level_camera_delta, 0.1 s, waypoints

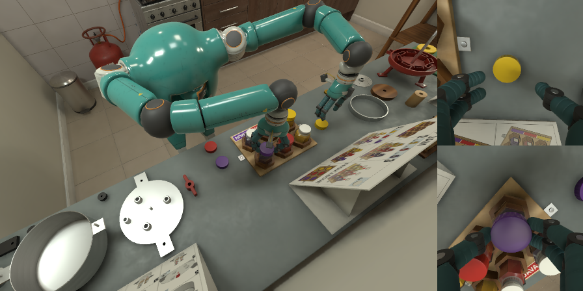R 133 565 381, -1 100 1, -97 -1 24, 40, tips 0 -29 145, 12 28 146, -12 29 146. L 400 585 557, 2 100 -3, 87 0 50, 61, tips 0 40 145, 12 -38 146, -12 -38 146. Base. Camera 1464, -5 82 58, 100 6 0

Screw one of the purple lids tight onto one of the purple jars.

R500500500499501500486t500524492i500482495m500481494 L499500500500500500501t500500500i500500500m500499500 B500500500
